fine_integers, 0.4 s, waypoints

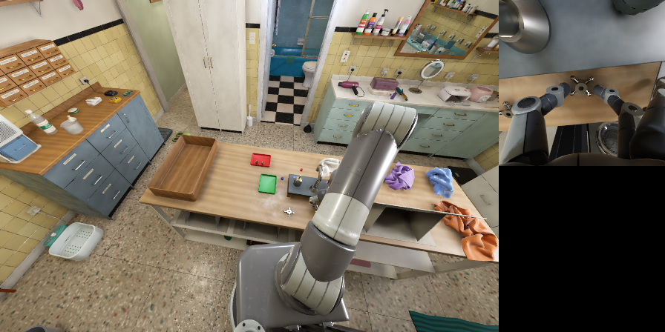R 411 -285 33, 0 0 -100, -41 -91 0, 40, tips 0 -33 176, 30 125 156, 0 31 178, -30 125 157. Base. Camera 17 151 925, 63 -4 -77, -7 -100 0
41107,-28483,3296,30714,-6555,-73,4021,0,-3284,17571,3034,12509,15644,0,3067,17779,-3034,12471,15691,0,0,0

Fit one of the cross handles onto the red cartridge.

41107,-28483,2296,30708,-6527,4,2476,0,-2385,17362,3034,12028,16131,0,1861,17452,-3034,11974,16172,22,-6,9
